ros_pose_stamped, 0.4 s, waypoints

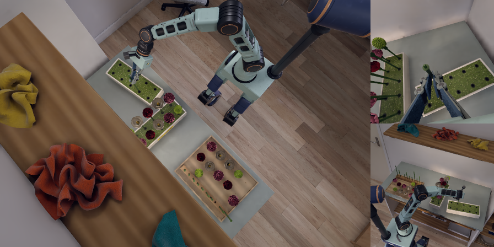R 513 -410 241, 60 -5 -80, -8 -100 0, 7. Base. Camera 647 80 1260, -13 -12 -98, -66 75 0
pose: {position: {x: 0.5131, y: -0.4098, z: 0.2413}, orientation: {x: 0.948, y: -0.036, z: 0.317, w: 0.014}}
gripper: {position: 0.0065}
base: {forward: 0.0000, left: 0.0000, turn_left: 0.000}

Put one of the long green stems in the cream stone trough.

pose: {position: {x: 0.5130, y: -0.4099, z: 0.2242}, orientation: {x: 0.947, y: -0.036, z: 0.318, w: 0.013}}
gripper: {position: 0.0000}
